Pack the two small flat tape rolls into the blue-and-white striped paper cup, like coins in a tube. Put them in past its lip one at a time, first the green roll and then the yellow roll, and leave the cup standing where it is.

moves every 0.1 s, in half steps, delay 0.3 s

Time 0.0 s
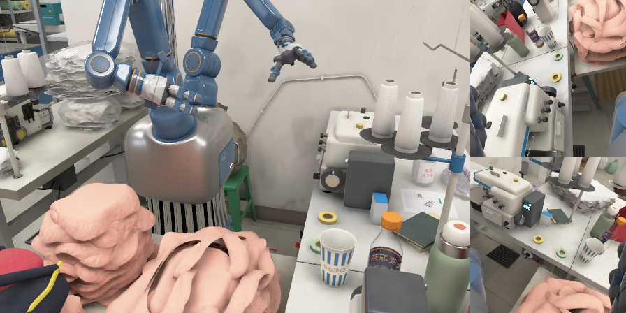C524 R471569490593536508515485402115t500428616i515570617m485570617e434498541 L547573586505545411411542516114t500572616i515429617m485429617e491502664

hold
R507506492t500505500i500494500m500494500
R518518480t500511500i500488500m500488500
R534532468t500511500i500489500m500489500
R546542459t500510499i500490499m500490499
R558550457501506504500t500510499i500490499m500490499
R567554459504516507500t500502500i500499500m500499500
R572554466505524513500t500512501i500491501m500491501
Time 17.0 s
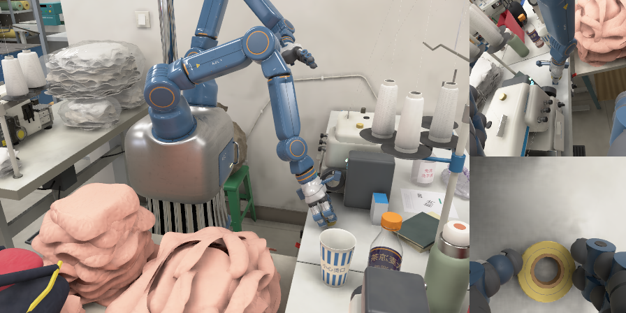C524 R565659497548584474471487405042t500467615i515529616m484534617e519547545 L548574586505545411411542516114t500572616i515429617m485429617e491502664

R494422462500510500500
R490418445500514500500
R489424431500518500500
R489434421500518500500m502495499
R487444411500516500500
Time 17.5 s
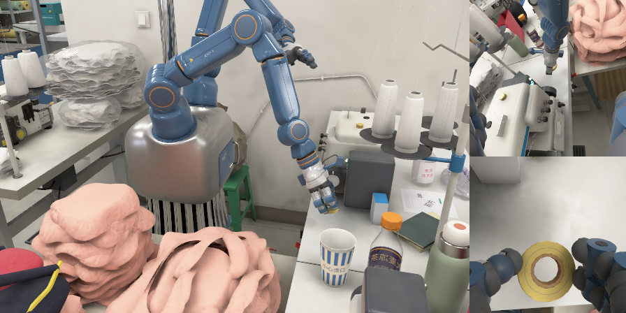C524 R563641489546584471464487408043t500466616i515530617m484534617e508532537 L548573586505545411411542516114t500572616i515429617m485429617e491502664

R485450403500516500500e436492412
R484460399500518500500e446506424
R484470401500518500500
R484478399500516500500
R484486399500516498500
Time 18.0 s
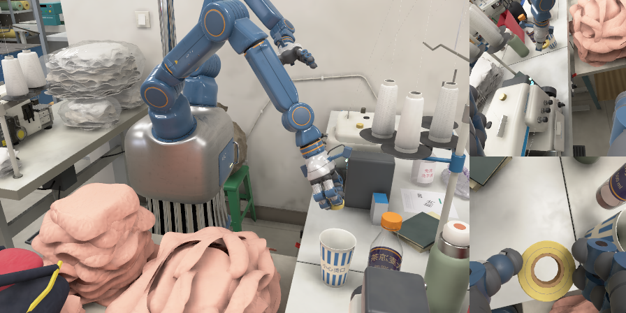C524 R560627465540584463449487415043t500466616i515530617m485534617e491527515 L547573586505545411411542516114t500572616i515429617m485429617e491501664

R484498409500512498500
R488508425500506500500m500495499
R493514448
R496516470
R497512488m501495499
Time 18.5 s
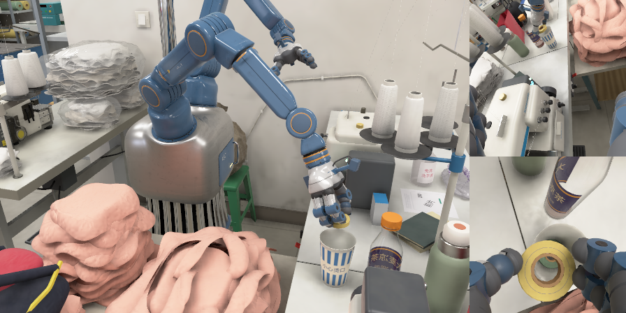C524 R556624440535584459439487422043t500466616i515530617m485534617e484536500 L547573586505545411411542516114t500572616i515429617m485429617e491501664

hold
hold
hold
R502506502500502500500
R503512503
R500512502
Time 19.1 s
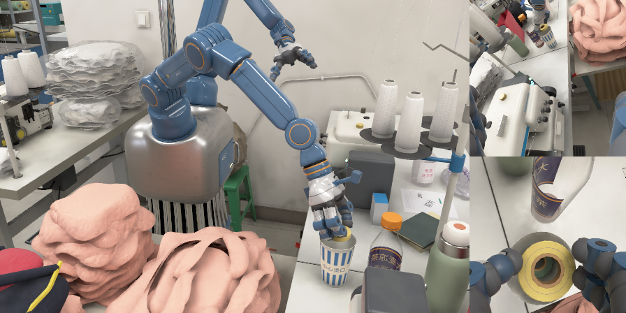C524 R555627435536584459439487422043t500466616i515530617m484534617e483540497 L547573586505545411411542516114t500572616i515429617m485429617e491501664

R500508500
hold
hold
hold
R500500500t500502500m501497500
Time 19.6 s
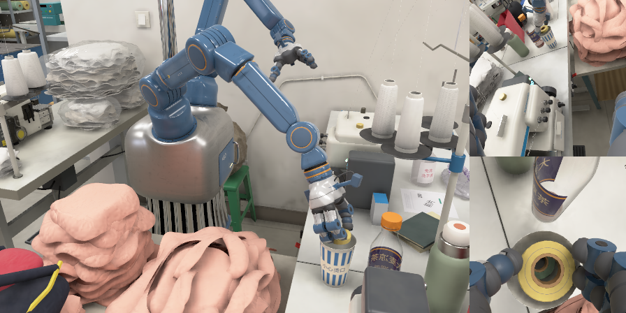C524 R556629436535584459439487422043t500466616i515530617m484534617e485541497 L547573586505545411411542516114t500572616i515429617m485429617e491501664

R498502500t500501500m500499500
Rt500499500i500501500m500501500
Rt500498500i500502500m500502500
Rt500497500i500503500m500502500
Rt500497500i500504500m500503500
Rt500492500i500511501m500508500
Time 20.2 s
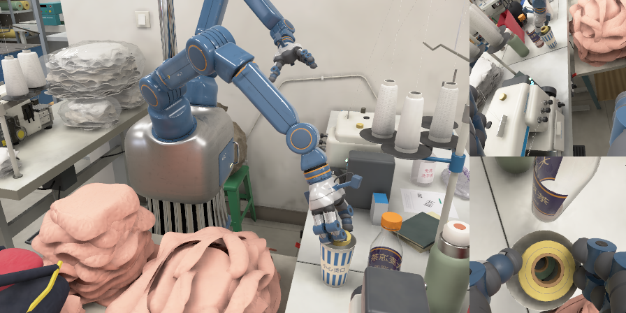C524 R555630436535584459439487422045t500465616i515530617m484536618e485541497 L547573586505545411411542516114t500572616i515429617m485429617e491501664

R500498500t500487500i500516501m500513500
R500494500t500486500i500516500m501513499
R500486500m501509500
R498480500m500505499e500488508
R497472503m500502500
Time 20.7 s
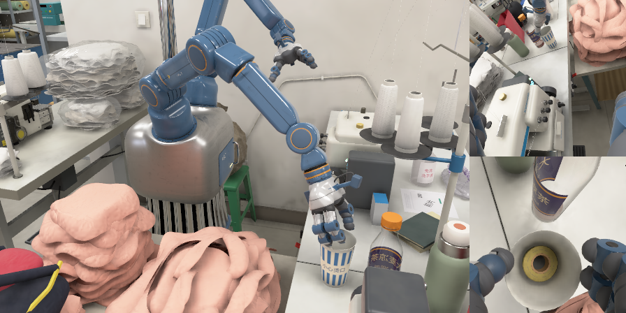C524 R556629436535584459439487422068t500454616i515544618m484546618e485541498 L547573586505545411411542516114t500572616i515429617m485429617e491501664

R494448510i500502500
R485426516
R477412526
R469414537
R469430536
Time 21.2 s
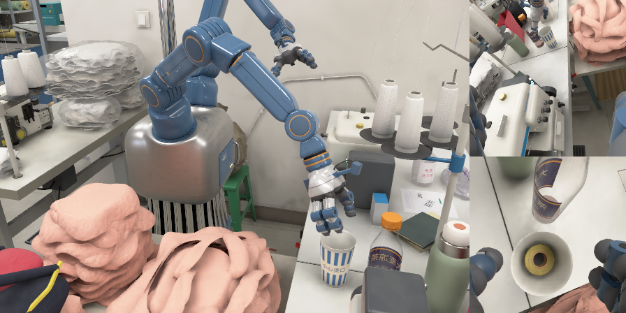C524 R554618438535584458438487422079t500449616i515550617m485551618e481533501 L548573586505545411411542516114t500572616i515429617m485429617e491502664

R475454528
R487478515
hold
hold
hold
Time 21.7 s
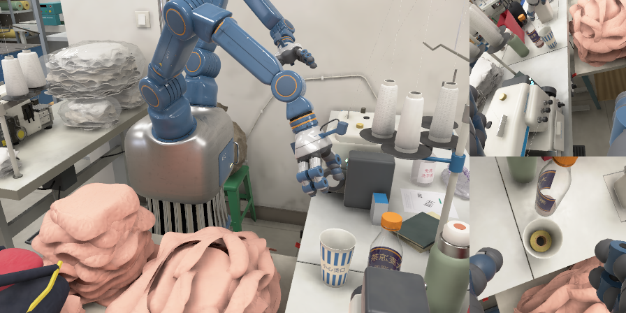C524 R547602445535584458438487422080t500448616i515550617m485551618e472521507 L547573586505545411411542516114t500572616i515429617m485429617e491502664

hold
hold
hold
hold
hold
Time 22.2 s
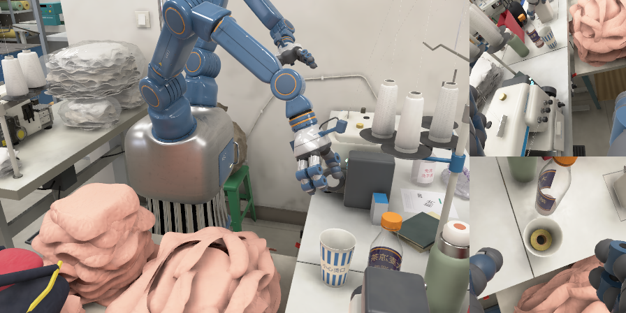C524 R547602445535584459439487422080t500448616i515550617m485551618e472521507 L547573586505545411411542516114t500572616i515429617m485429617e491502664

hold
hold
hold
hold
hold
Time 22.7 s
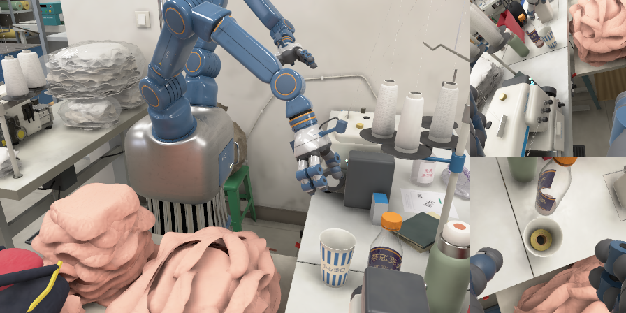C524 R547602445535584459439487422080t500448616i515550617m485551618e472521507 L547573586505545411411542516114t500572616i515429617m485429617e491502664

done
